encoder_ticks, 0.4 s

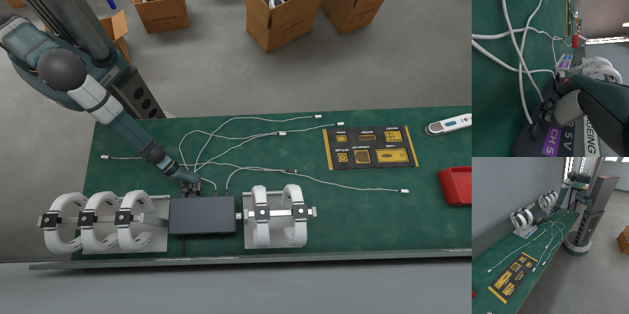R joints -85 69 95 -38 -56, 139 630 38, 54 40 -74, -59 81 2, 4, tips 17 34 124, 16 59 125, 7 45 63. Torso joints 716. Base. Camera 174 892 989, -26 -21 -94, -55 83 -3
1086,2835,3127,1611,1415,4,17,34,124,16,59,125,7,45,63,716,0,0,2048

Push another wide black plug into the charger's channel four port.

1084,2835,3132,1604,1415,0,19,70,106,23,24,106,7,44,63,716,0,0,2048
